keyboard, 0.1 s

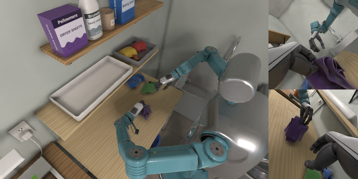R 215 774 694, -17 98 5, -96 -16 -24, 35, tips 15 22 124, 21 72 126, 4 72 126. L 82 806 555, 41 69 60, -39 73 -56, 2, tips 15 -40 123, 23 -56 125, 4 -58 126. Base. Camera 1787, 2 75 66, 100 -3 0

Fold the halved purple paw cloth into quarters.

L> a4 f5 s5 x2
